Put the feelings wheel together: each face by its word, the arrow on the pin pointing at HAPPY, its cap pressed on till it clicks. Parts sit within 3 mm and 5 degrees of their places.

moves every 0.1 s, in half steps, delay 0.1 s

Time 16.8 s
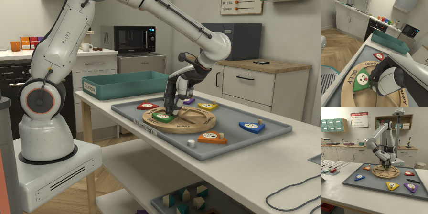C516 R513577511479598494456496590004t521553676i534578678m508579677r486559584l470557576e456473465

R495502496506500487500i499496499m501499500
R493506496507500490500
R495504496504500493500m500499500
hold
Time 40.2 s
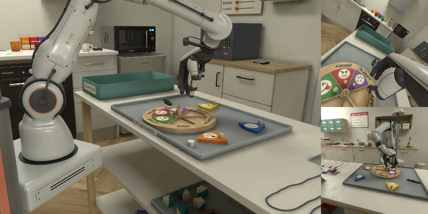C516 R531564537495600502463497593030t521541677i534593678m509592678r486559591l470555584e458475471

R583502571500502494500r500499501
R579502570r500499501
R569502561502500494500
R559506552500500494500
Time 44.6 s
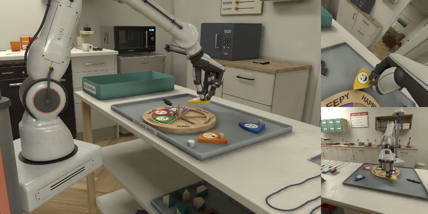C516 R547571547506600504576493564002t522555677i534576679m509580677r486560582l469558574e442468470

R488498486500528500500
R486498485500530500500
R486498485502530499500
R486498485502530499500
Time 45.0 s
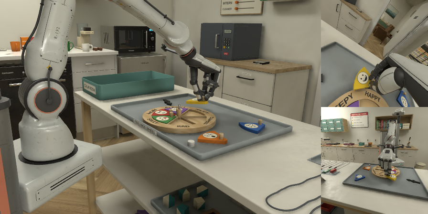C516 R544571544507600505588492546002t522555677i534576679m509580677r486560582l469558574e437466469

R488498484500530500500
R486498483500534500500
R484500478502542501500
R480498475504546499500
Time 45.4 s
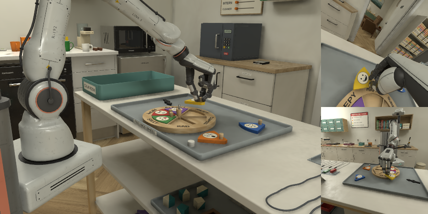C516 R541571540508600505597491522002t522555677i534576679m509580677r486560582l469558574e433465467

R479496473504552499500
R476498470504560499500
R474498469506564502500
R475498467508564502500
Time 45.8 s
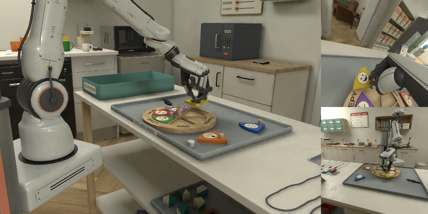C516 R537571534511599507598490481002t522555677i534576679m509580677r486560582l469558574e429464467

R475500467508566502500
R475500467505564504500
R474500469507562504500
R476500470507558504500
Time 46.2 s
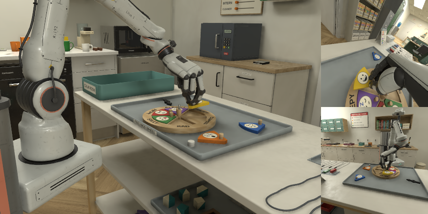C516 R531571527514599509578495438002t522555677i534576679m509580677r486560582l469558574e430465470

R478502475505550504500
R483504480505540504500
R488504486503528503500
R492506491501516504500
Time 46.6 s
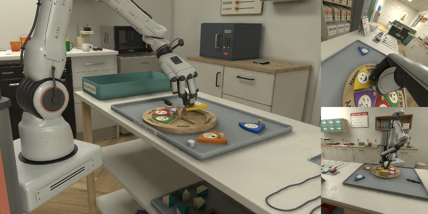C516 R527571523516598510555499416002t522555677i534577679m509580677r486560582l469558574e432466473

R495506496499508502500
R499502498
hold
hold
hold
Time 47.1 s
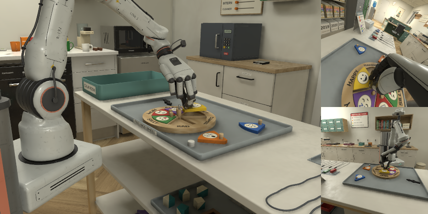C516 R526573522515598509548500412002t522555677i534577679m509580677r486560582l469558574e433466474

R500508500499500502500
R502518501
R502522501
R498518499
R493510496i499495498m500498500r500501499l501501500
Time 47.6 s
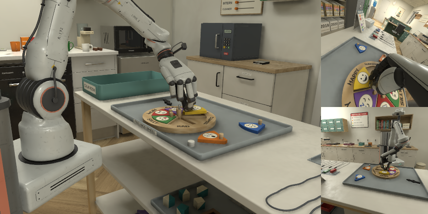C516 R527576522514599508548500412002t522555677i534577679m509580677r486560582l469558574e435467475

R492502493
R494498494499498504500
R497500497496500507500
R502504501493500510500
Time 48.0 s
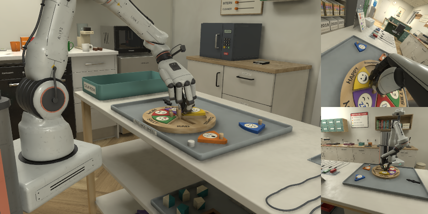C516 R525577521513599508549501413002t522555677i534576679m509580678r486561581l469559574e435467475

R505506504492500512500
hold
R500502500
hold
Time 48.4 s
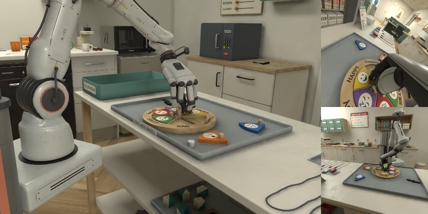C516 R526578521506600503548500412002t522555677i534576679m509580678r486561581l469559574e438469479

hold
Rt500503499i499498499m500499499
R501502498t499500500i500499500m500499500
R501498498t500499500i500501500m500501500
R499492498t500498500i500502500m500502501
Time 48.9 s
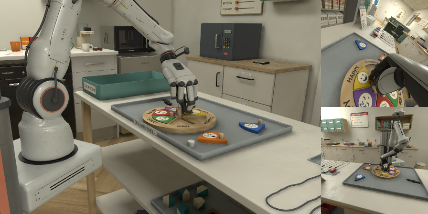C516 R526579521507600504549500413003t522554677i534577679m509580678r486561581l469559574e438469479

R498480499t500498500i500503500m500503500
R505466497t500498500i500503500m500503500
R531462487499498502500t500493500i499510500m500508500r500499502l500499502
R563466473t500488500i499515500m500513500l499500505
